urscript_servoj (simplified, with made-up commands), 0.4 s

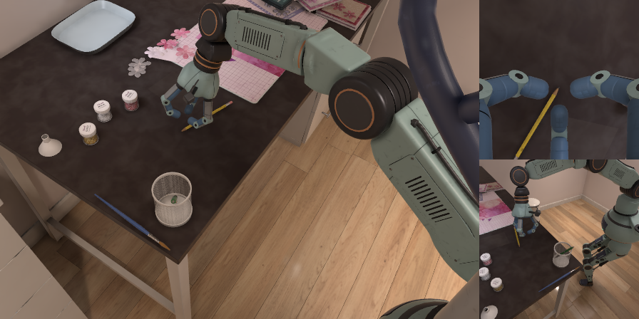R joints -29 54 46 18 70 -10, 545 417 954, -12 35 -93, 85 53 9, 24, tips 0 -20 132, 18 11 133, -17 10 132. Torso joints 264. Camera -98 486 1685, 56 -19 -81, -22 -97 8
servoj([-0.5129, 0.9436, 0.7990, 0.3178, 1.2197, -0.1696])
rq_move(211)
set_thumb([0.000, -0.020, 0.132])
set_index([0.018, 0.011, 0.133])
set_middle([-0.017, 0.010, 0.132])
set_torso([0.264])

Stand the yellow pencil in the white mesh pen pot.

servoj([-0.5750, 1.1080, 0.6064, -0.0558, 1.1796, 0.0680])
set_index([0.018, 0.010, 0.133])
